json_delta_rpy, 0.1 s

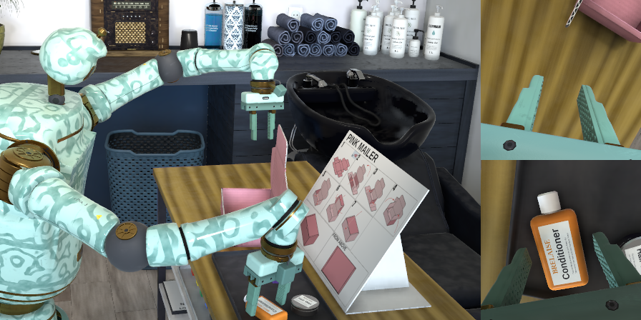R 608 -353 31, -11 12 -99, 79 61 -1, 67. L 612 288 189, 4 -13 -99, -95 -33 1, 38. Base. Camera 525 -1578 741, 1 95 -32, 100 0 4

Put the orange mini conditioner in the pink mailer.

{"right": {"position": {"x": -0.5, "y": 0.6, "z": -1.9}, "grip": 0.58}}
